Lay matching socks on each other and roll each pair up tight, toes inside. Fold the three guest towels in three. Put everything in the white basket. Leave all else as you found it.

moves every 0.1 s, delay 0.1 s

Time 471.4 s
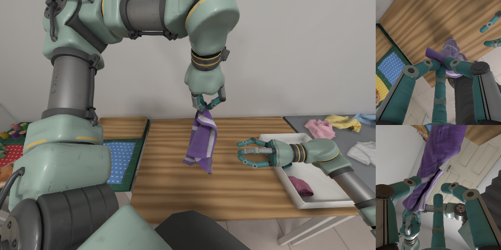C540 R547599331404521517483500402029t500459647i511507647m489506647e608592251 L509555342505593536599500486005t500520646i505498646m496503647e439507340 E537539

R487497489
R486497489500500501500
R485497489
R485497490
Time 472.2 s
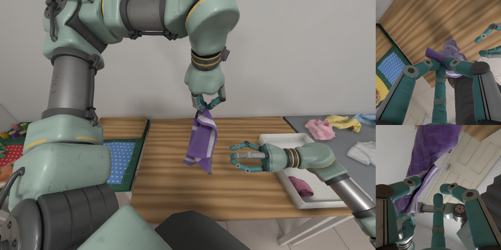C540 R538598326403519517483500402027t500459647i510506647m489506647e608596248 L509555342505593536599500486005t500520646i505498646m496503647e439507340 E537539

R484499494500500501500
R484499495
R484499495
R484498496501500501500
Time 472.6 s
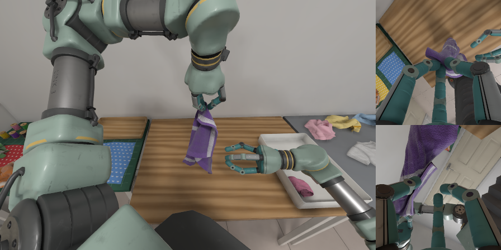C540 R533598325403519517483500402027t500459647i510506647m489506647e608598247 L509555342505593536599500486005t500520646i505498646m496503647e439507340 E537539

R484499497
R484499498
R484500499
R483501500
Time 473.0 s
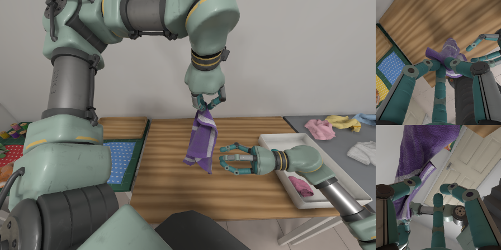C540 R528598325403518517483500402027t500459647i510506647m489506647e606600248 L509555342505593536599500486005t500520646i505498646m496503647e440507340 E537539

R483502500
R483502501
R485502502
R486502502
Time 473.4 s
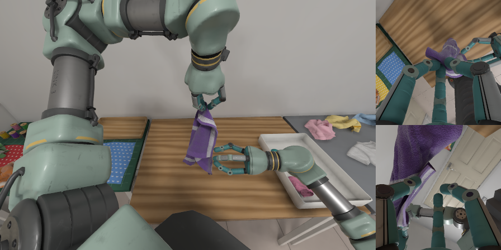C540 R523599325403518517483500402027t500459647i510506647m489506647e604601249 L510555342505593536599500486005t500520646i505498646m496503647e440507340 E537539

R488502502
R490501501
hold
R497499499
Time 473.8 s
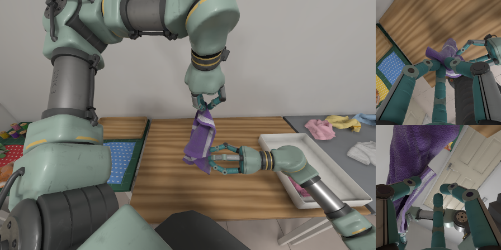C540 R520600326403518517483500402027t500459647i510506647m489506647e602602251 L510555342505593536599500486005t500520646i505498646m496503647e440507340 E537539

hold
hold
Rt500501500m502499500
R498499499t500505500i496498500m505497500
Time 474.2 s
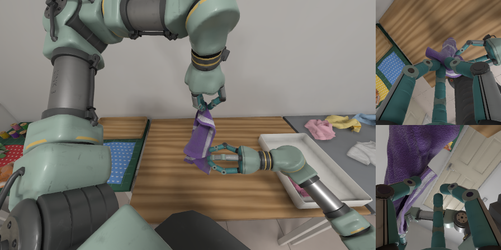C540 R519600327403518517483500402027t500459647i510506647m489506647e601602251 L510555342505593536599500486005t500520646i505498646m496503647e440507340 E537539

R497499500499500500500
R495500501t500505500i496498500m506497500
R495500501t500505500i495497500m506497499
R495500501t500505500i495497500m506497499
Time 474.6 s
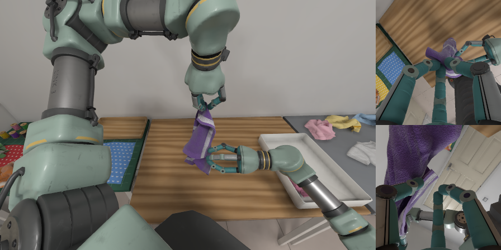C540 R518601327403518517483499402019t500464647i508504647m494503648e601602252 L510555342505593536599500486005t500520646i505498646m496503647e440507340 E537539

R495499500t500505500i494497499m506497499
R495499500t500505500i493497499
R495500500t500506500
R494500500t500506500i493498498
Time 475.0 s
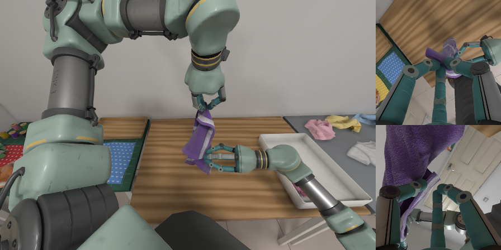C540 R517601328403518517483499402012t500470647i507502649m494501649e600602253 L510555342505593536599500486005t500520646i505498646m496503647e440507340 E537539

R494500501t500506500
R494500501t500506500
R495499501t500506500
R495499500t500506500
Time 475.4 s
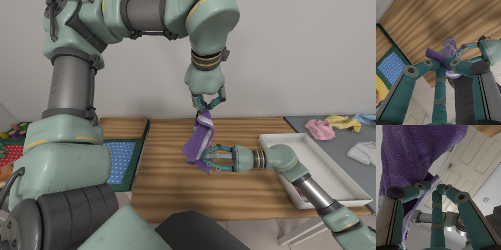C540 R515601328403518517483499402007t500478647i506501649m494501649e599602254 L510555342505593536599500486005t500520646i505498646m496503647e440507340 E537539

R495499500t500506500
Rt500506500
R498499500t500506500
Rt500506500
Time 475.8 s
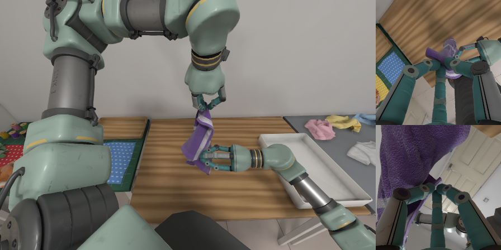C540 R513601329403518517483499402002t500485647i506501649m494501649e598602255 L510555342505593536599500486005t500520646i505498646m496503647e440507340 E537539

R500499500t500506500
Rt500506499
Rt500507499
R500498499t500507499
